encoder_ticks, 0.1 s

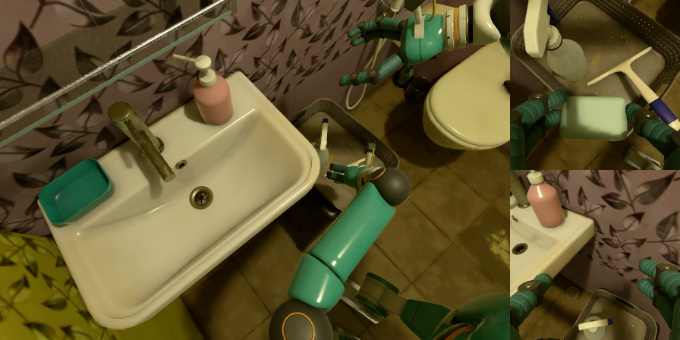R joints 20 71 47 127 -102 76 -76, 502 -399 952, 78 21 -58, 26 -97 0, 93, tips 0 -56 146, 12 55 147, -12 54 147. L joints 109 -4 -81 75 -127 67 -53, 378 -313 668, 23 -37 -90, -93 -37 -8, 64, tips 0 41 145, 12 -37 147, -12 -43 147. Torso joints 316. Camera 449 24 1360, 21 -29 -93, -85 -52 -3
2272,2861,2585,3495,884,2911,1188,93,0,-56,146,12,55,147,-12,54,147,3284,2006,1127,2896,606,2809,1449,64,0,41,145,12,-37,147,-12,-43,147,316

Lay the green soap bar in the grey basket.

2272,2861,2584,3495,884,2910,1188,93,0,-56,146,12,55,147,-12,55,147,3271,1996,1115,2874,596,2789,1445,49,0,26,144,12,-28,146,-12,-28,146,316
